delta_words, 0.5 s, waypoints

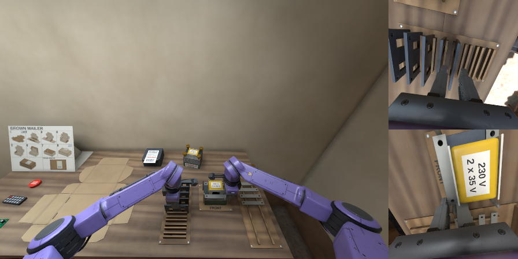R 164 644 369, 0 100 1, 1 -1 100, 19. L -85 621 324, 0 100 0, -1 0 -100, 26. Base. Camera 1565, 0 56 83, 100 0 0

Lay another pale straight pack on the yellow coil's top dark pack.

R down 5 away 1 tipaway 0 close 19 L down 24 near 1 tipaway 0 B500500500
